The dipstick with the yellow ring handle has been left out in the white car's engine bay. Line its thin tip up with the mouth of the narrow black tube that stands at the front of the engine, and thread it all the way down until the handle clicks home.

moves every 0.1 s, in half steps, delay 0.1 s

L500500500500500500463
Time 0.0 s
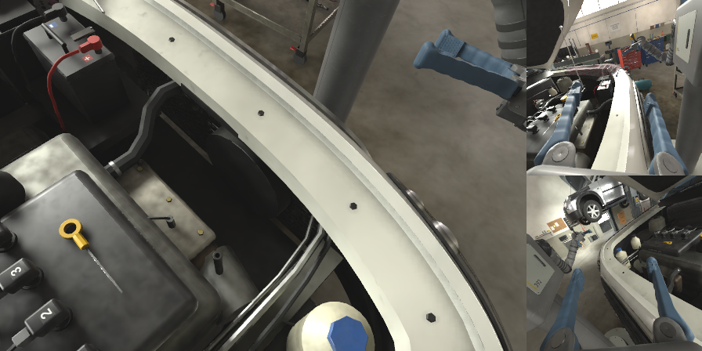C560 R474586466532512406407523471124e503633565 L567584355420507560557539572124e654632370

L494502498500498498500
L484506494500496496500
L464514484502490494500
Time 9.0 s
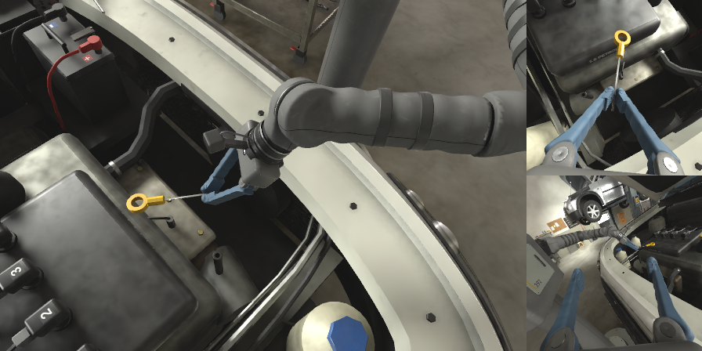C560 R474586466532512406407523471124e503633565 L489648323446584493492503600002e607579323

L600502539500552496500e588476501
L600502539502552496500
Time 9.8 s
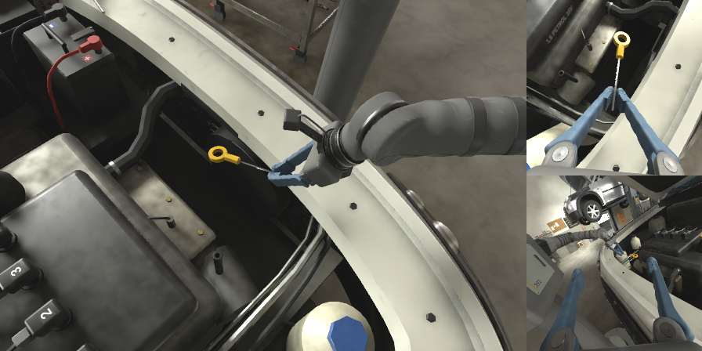C560 R474586466532512406407523471124e503633565 L521648335454586522547503588002e632574326

L600502537502552494500
L598504535502550494500
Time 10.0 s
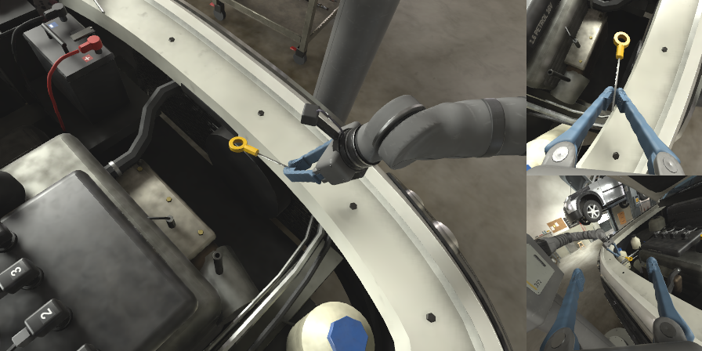C560 R474586466532512406407523471124e503633565 L528648338459587528559502581002e636573327

L592506533502546494500
L576514527500536496500
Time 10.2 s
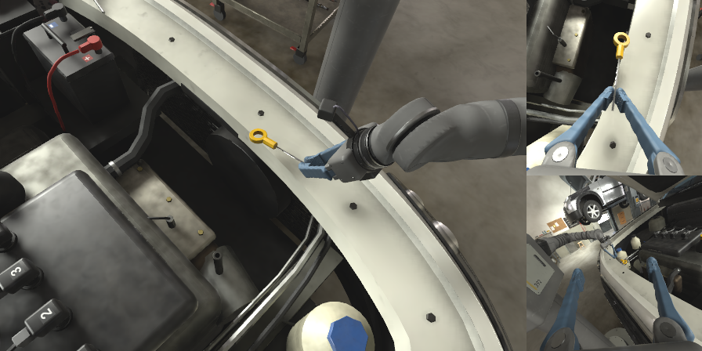C560 R474586466532512406407523471124e503633565 L536648340464587533569501572002e640572328

L556524519500526498500
L536534512500516498500
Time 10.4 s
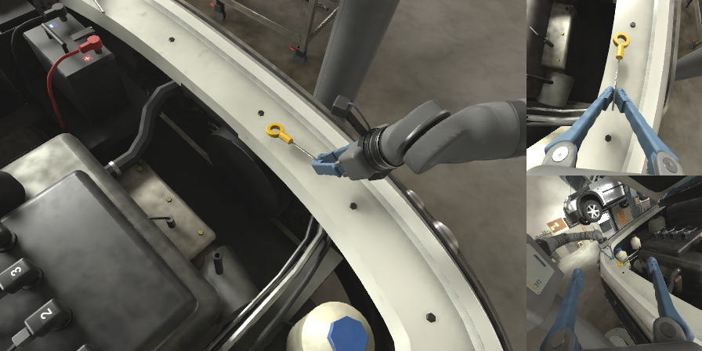C560 R474586466532512406407523471124e503633565 L541650342467587536575501566002e643571329

L522538508
L512534504
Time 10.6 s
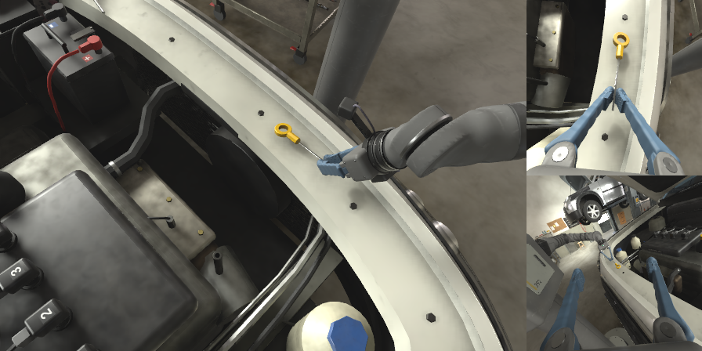C560 R474586466532512406407523471124e503633565 L543652343469587537577500564002e643572329

L508526504
hold
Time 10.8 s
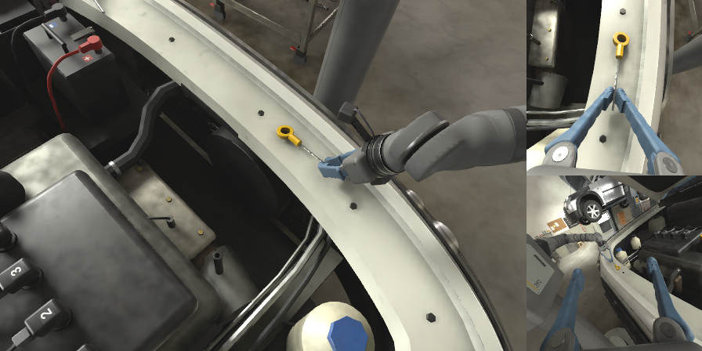C560 R474586466532512406407523471124e503633565 L544655343469587537577500563002e643572329

L502508500
hold
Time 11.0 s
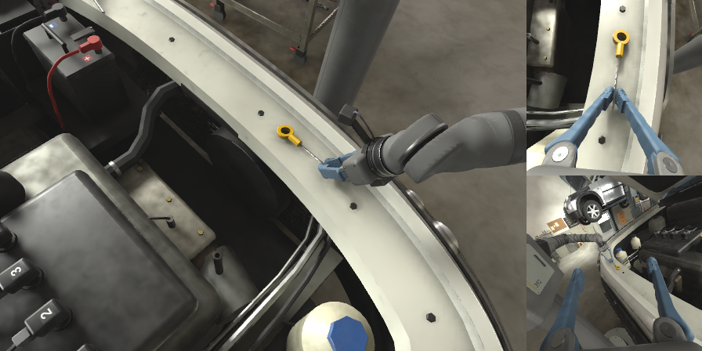C560 R474586466532512406407523471124e503633565 L544656343469587537577500563002e643572329

hold
hold
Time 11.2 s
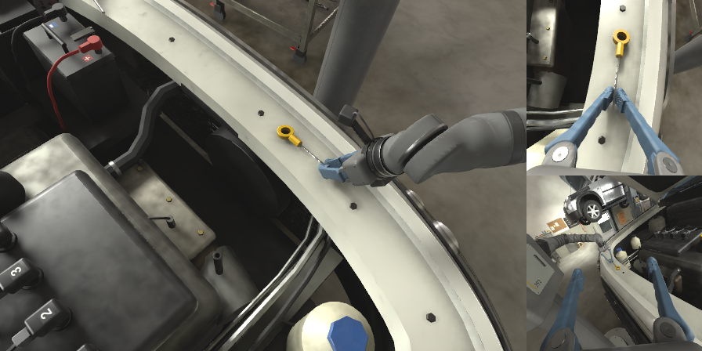C560 R474586466532512406407523471124e503633565 L544656343469587537577500563002e643572329

L500500500500500500534
hold
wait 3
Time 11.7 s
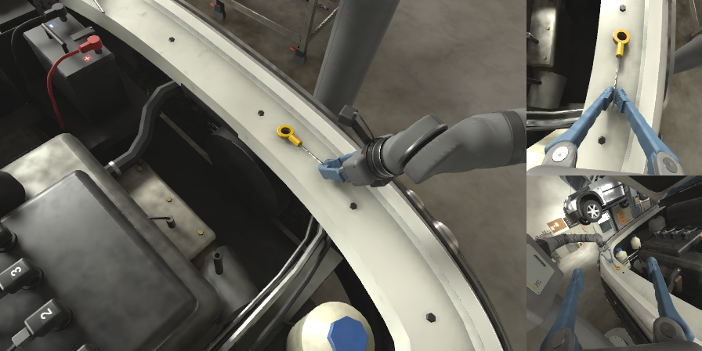C560 R474586466532512406407523471124e503633565 L544656343469587537577500563006e643572329

hold
hold
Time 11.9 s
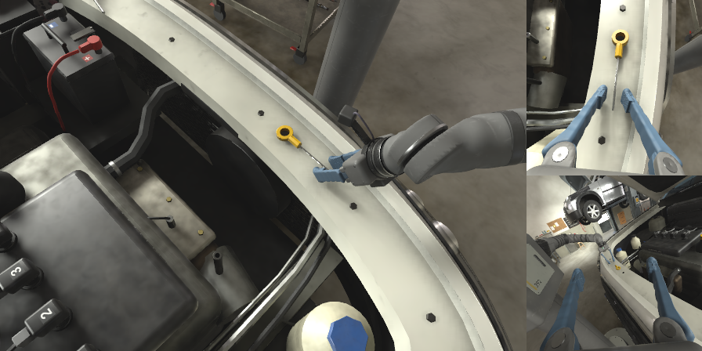C560 R474586466532512406407523471124e503633565 L544656343469587537577500563040e643572329

hold
hold
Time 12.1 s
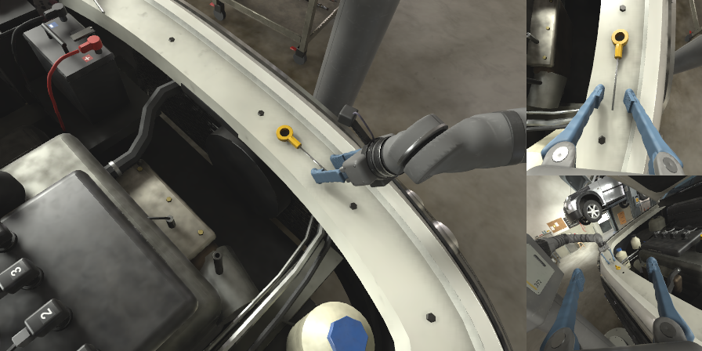C560 R474586466532512406407523471124e503633565 L544656343469587537577500563040e643572329

L500490502496500496500
L498480504490500492500
L492464510480500484500
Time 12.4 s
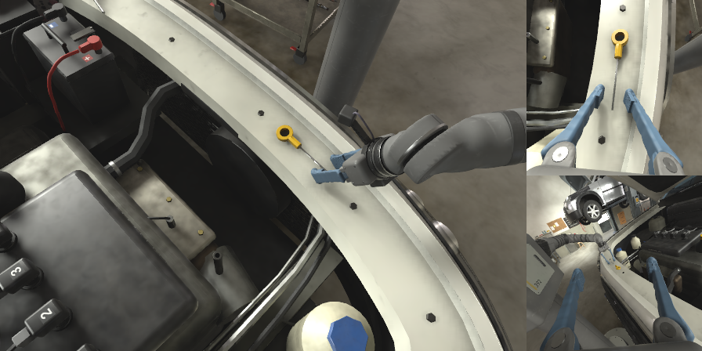C560 R474586466532512406407523471124e503633565 L544655344470588537577500564040e643572329

L490458514472500478500
L486464518466500472500
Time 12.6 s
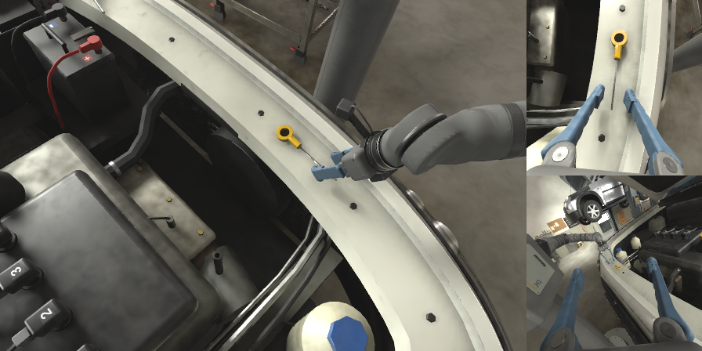C560 R474586466532512406407523471124e503633565 L544652344474591532577500563040e641572328

L482476520462500470500e416494473
L480490520460500468500
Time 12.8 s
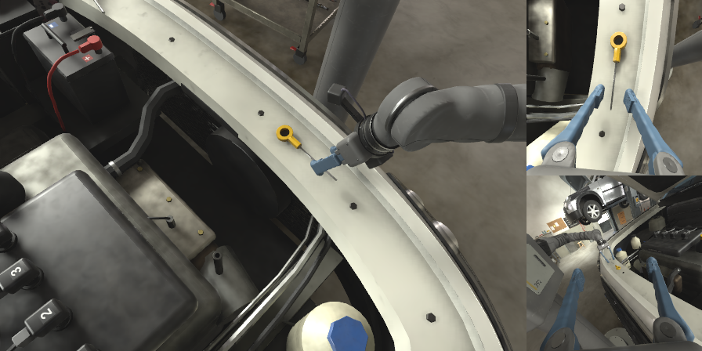C560 R474586466532512406407523471124e503633565 L543650346481595523577500563040e635572326

L480496522458500465500
L480498522458500465500
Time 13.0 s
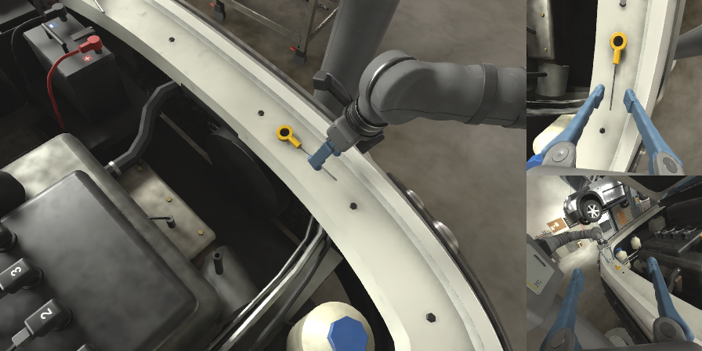C560 R474586466532512406407523471124e503633565 L541649348490599513577500563040e627571324

L480498524458500467500
L480500524458500467500
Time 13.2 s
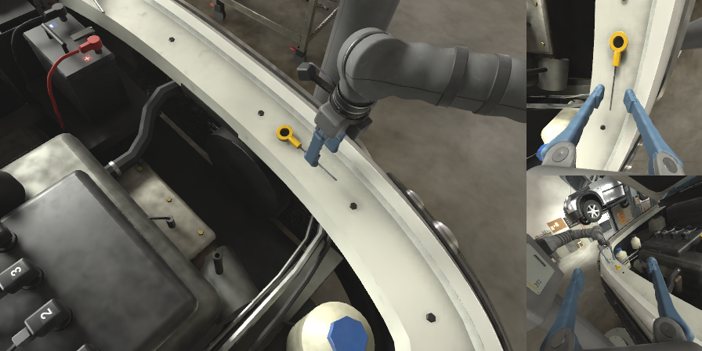C560 R474586466532512406407523471124e503633565 L540649349499600502577500563040e616571322

L480500524458500467500
L480498524458500467500
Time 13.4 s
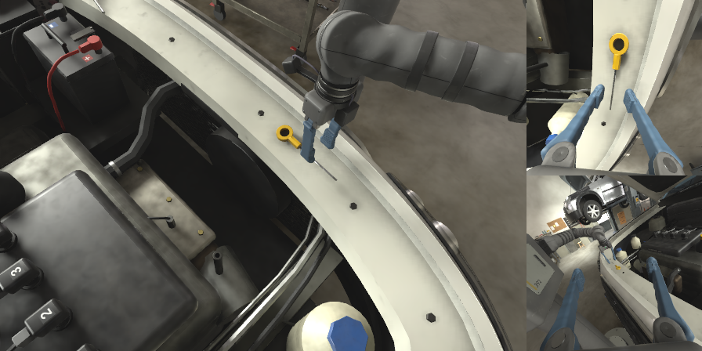C560 R474586466532512406407523471124e503633565 L538649351508599491577500563040e604570322

L480498524460500468500
L480496526460500468500
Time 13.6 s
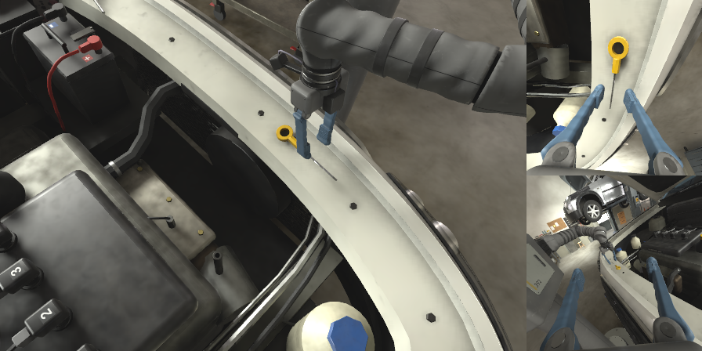C560 R474586466532512406407523471124e503633565 L536649353517597480577500563040e592568323

L480496526460502468500
L480496526460502468500
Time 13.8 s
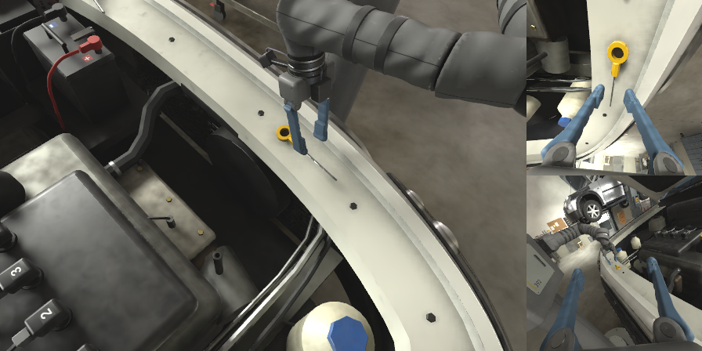C560 R474586466532512406407523471124e503633565 L535649355525592470577500563040e579566327

L480496524462502470500
L484498520468500476500
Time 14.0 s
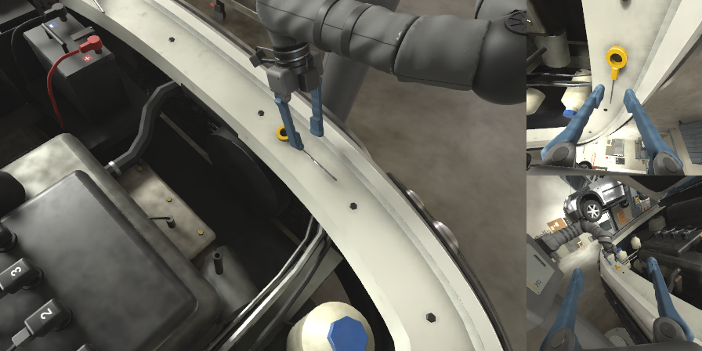C560 R474586466532512406407523471124e503633565 L533648357533586460578500563040e567564332

L488498514476500482500e411480553
L494498508
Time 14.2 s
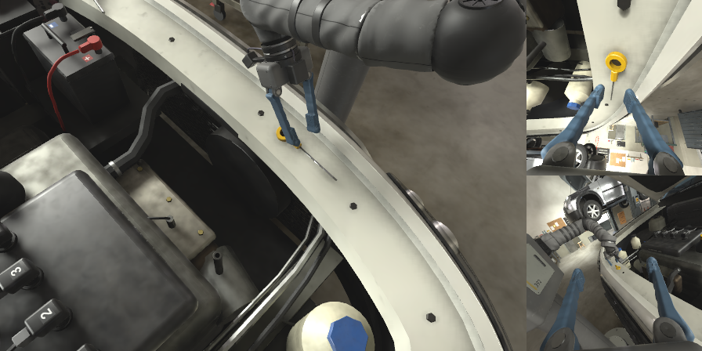C560 R474586466532512406407523471124e503633565 L532648359538579452578500563040e559562336

hold
L498498502498500498500
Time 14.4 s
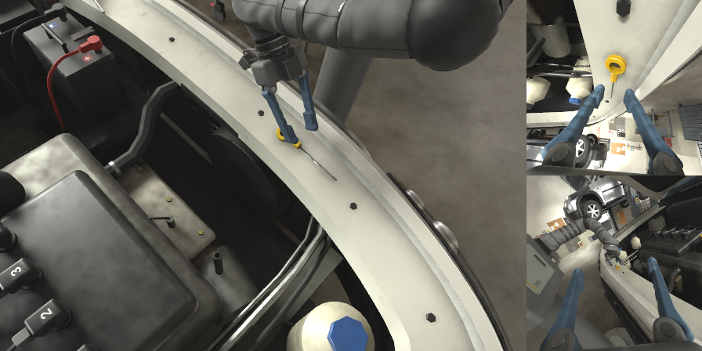C560 R474586466532512406407523471124e503633565 L531648360541576449578500563040e556561338

hold
hold
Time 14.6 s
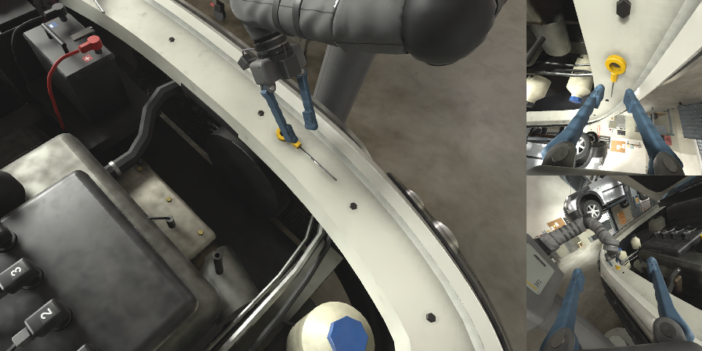C560 R474586466532512406407523471124e503633565 L531648360541576449578500563040e555561338

hold
L498514498500496500500
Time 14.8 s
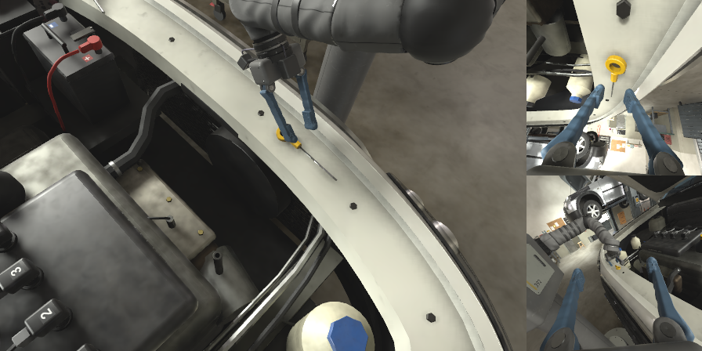C560 R474586466532512406407523471124e503633565 L531648360541576449578500563040e555561339

L498528496500494500500
L496540496500492500500
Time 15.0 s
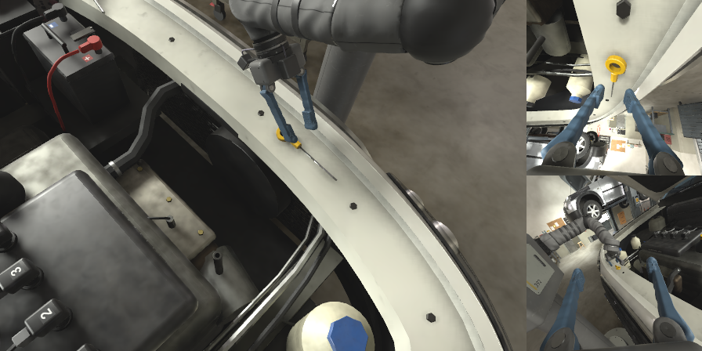C560 R474586466532512406407523471124e503633565 L531649360542576449577500564040e555562339

L496544496
L498538498
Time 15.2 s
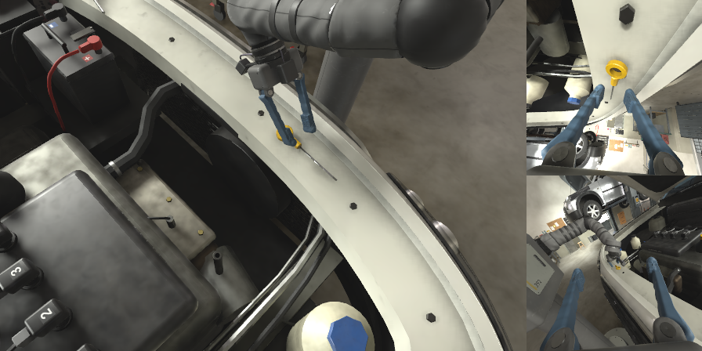C560 R474586466532512406407523471124e503633565 L531652359543575450576500565040e555565339

L498530498
hold
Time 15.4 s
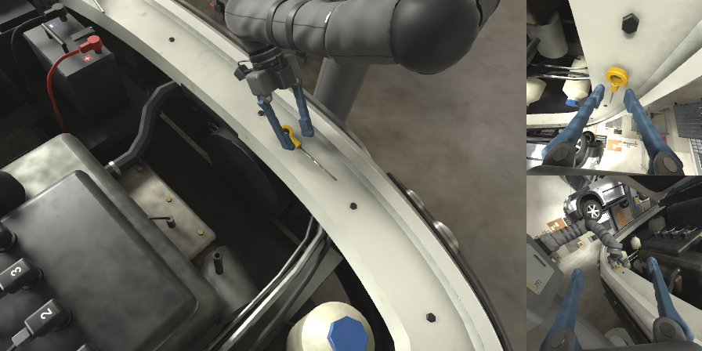C560 R474586466532512406407523471124e503633565 L531655359543575451575500566040e554567339

hold
L500506500500500500460
